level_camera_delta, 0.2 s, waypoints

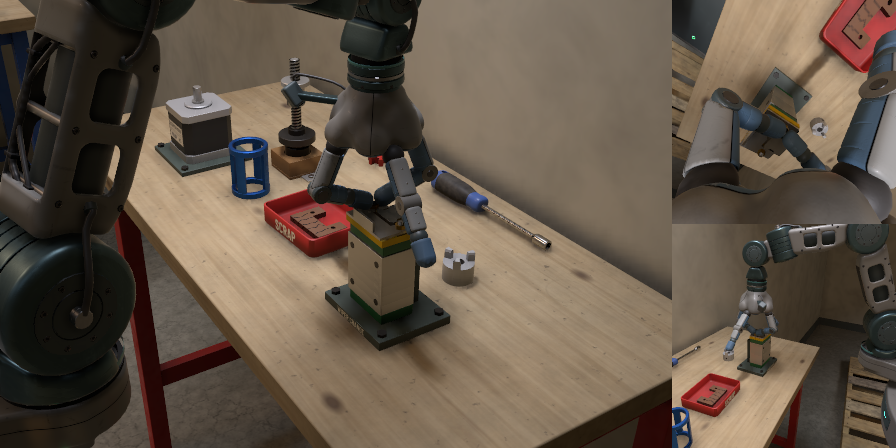R 39 457 820, 0 100 0, 92 0 39, 2, tips 0 -10 128, 124 0 138, 0 11 128, -124 0 138. Camera 1396, 0 50 87, 100 1 0

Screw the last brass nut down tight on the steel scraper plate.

R500501500500497500498t500501499i498500502m500498498r502500502
